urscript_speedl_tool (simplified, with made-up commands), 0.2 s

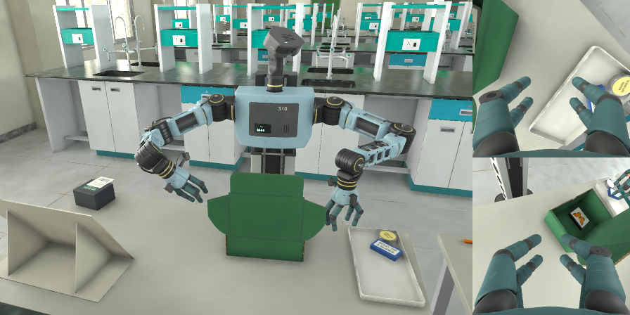R -134 586 1035, 61 76 24, 67 -33 -66, 28, tips 19 -22 131, 19 22 131, -19 22 131, -19 -22 131. L 344 667 987, -1 100 -1, 93 2 36, 60, tips 19 38 131, 19 -38 131, -19 -38 131, -19 38 131. Base. Camera 771, 0 40 92, 100 1 0

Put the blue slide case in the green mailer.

right: speedl(in_tool([0.000, 0.000, 0.000, 0.00, 0.00, 0.00]), a=5)
right: rq_move(192)
right: set_thumb([0.000, 0.000, 0.000])
right: set_index([0.000, 0.000, 0.000])
right: set_middle([0.000, 0.000, 0.000])
right: set_ring([0.000, 0.000, 0.000])
left: speedl(in_tool([-0.116, 0.193, 0.005, -0.02, 0.02, -0.45]), a=5)
left: rq_move(115)
left: set_thumb([0.000, 0.000, 0.000])
left: set_index([0.000, 0.000, 0.000])
left: set_middle([0.000, 0.000, 0.000])
left: set_ring([0.000, 0.000, 0.000])
set_base([0.000, 0.000, 0.00])
